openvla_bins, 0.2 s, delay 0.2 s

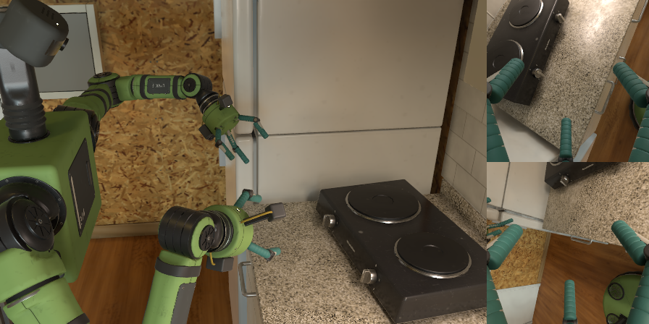R 20 124 894, 44 11 89, 70 58 -42, 102. L 15 -21 1195, 59 75 -29, -67 25 -70, 102. Camera 730, -1 -90 -43

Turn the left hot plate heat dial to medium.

128 128 128 128 128 128 255 133 141 134 101 115 124 219
